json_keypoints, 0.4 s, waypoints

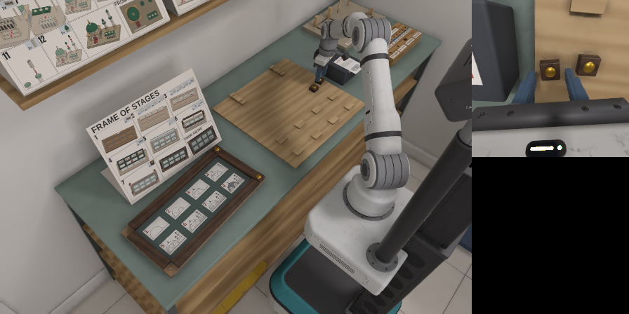R 555 -431 44, 0 0 -100, -16 99 0, 44. Base. Camera -80 797 1129, 42 -46 -78, -72 -69 2
{"arm": {"points": [554.3, -431.1, 164.0, 560.0, -463.0, 44.2, 549.7, -399.9, 43.9]}, "base": [0.0, 0.0, 0.000]}

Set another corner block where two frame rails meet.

{"arm": {"points": [554.3, -431.1, 154.8, 558.1, -450.7, 34.9, 551.9, -412.3, 34.7]}, "base": [0.3, 0.0, 0.000]}
